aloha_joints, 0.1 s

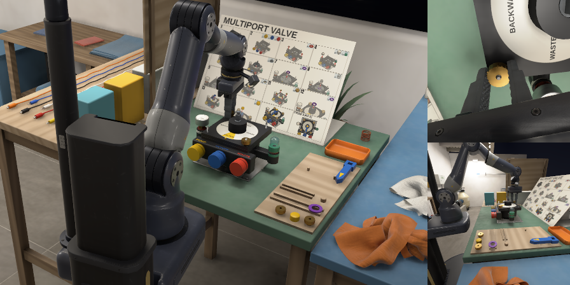R joints 4 37 74 0 69 90, 559 -35 119, 0 0 -100, -100 6 0, 24. Torso joints 479. Base. Camera -966 -470 870, 84 27 -48, 32 -95 4
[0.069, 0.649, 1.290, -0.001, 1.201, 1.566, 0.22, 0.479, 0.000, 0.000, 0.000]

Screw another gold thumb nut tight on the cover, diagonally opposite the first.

[0.069, 0.650, 1.289, -0.001, 1.204, 2.055, 0.00, 0.479, 0.000, 0.000, 0.000]
